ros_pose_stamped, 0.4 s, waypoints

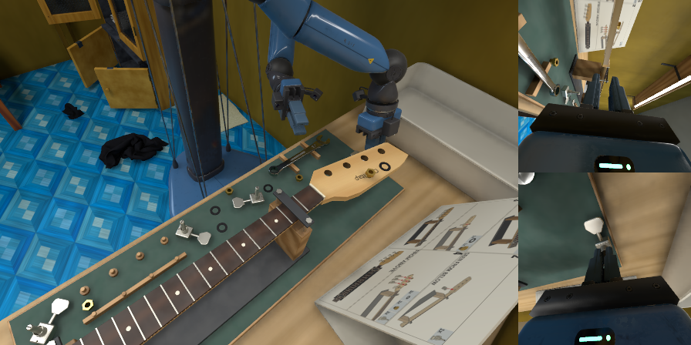R 532 124 56, 29 -6 -96, 20 98 0, 8. L 389 -18 134, 86 -51 0, 0 0 100, 20. Base. Camera 697 -456 605, -44 44 -78, 66 75 6
right_pose: {position: {x: 0.5321, y: 0.1236, z: 0.0561}, orientation: {x: 0.097, y: 0.984, z: -0.016, w: 0.147}}
right_gripper: {position: 0.0078}
left_pose: {position: {x: 0.3889, y: -0.0182, z: 0.1343}, orientation: {x: 0.617, y: 0.348, z: 0.349, w: 0.614}}
left_gripper: {position: 0.0198}
base: {forward: 0.0000, left: 0.0000, turn_left: 0.000}

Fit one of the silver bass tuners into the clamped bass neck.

right_pose: {position: {x: 0.5275, y: 0.1237, z: 0.0703}, orientation: {x: 0.097, y: 0.984, z: -0.015, w: 0.147}}
right_gripper: {position: 0.0000}
left_pose: {position: {x: 0.3887, y: -0.0183, z: 0.1344}, orientation: {x: 0.617, y: 0.348, z: 0.349, w: 0.614}}
base: {forward: 0.0001, left: 0.0000, turn_left: 0.000}
